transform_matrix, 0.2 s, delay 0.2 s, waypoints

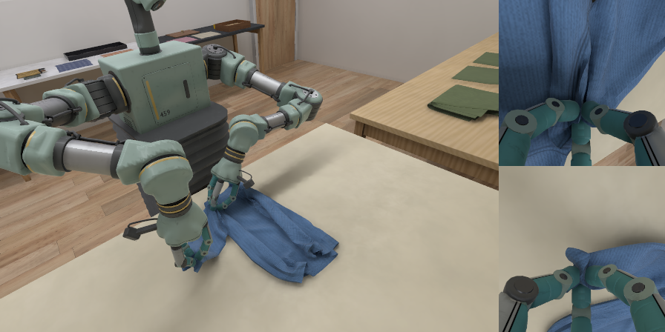R 531 -246 111, 0 0 -100, -58 81 0, 3, tips 0 -9 147, 9 6 148, -8 4 148. L 367 -81 31, 0 -59 -81, 50 -70 51, 3, tips 0 8 147, 9 -6 146, -9 -6 147. Base. Camera 899 -369 601, -62 51 -59, 68 73 -8
right matrix: -0.812 -0.583 -0.001 0.531 -0.583 0.812 -0.001 -0.246 0.001 0.000 -1.000 0.111; gripper: 0.003; thumb: 0.000 -0.009 0.147; index: 0.009 0.006 0.148; middle: -0.008 0.004 0.148
left matrix: 0.867 0.498 -0.001 0.367 0.402 -0.703 -0.586 -0.081 -0.293 0.508 -0.810 0.031; gripper: 0.003; thumb: 0.000 0.008 0.147; index: 0.009 -0.006 0.146; middle: -0.009 -0.006 0.147
base: 0.000 0.000 0.000

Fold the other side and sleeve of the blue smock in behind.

right matrix: -0.606 -0.794 0.037 0.565 -0.795 0.606 -0.003 -0.186 -0.021 -0.031 -0.999 0.127; gripper: 0.027; thumb: 0.000 0.015 0.132; index: -0.021 -0.012 0.124; middle: 0.022 -0.013 0.123
left matrix: 0.867 0.498 0.000 0.367 0.407 -0.708 -0.576 -0.078 -0.287 0.500 -0.817 0.032; gripper: 0.022; thumb: 0.000 -0.015 0.132; index: -0.017 0.010 0.125; middle: 0.020 0.011 0.124
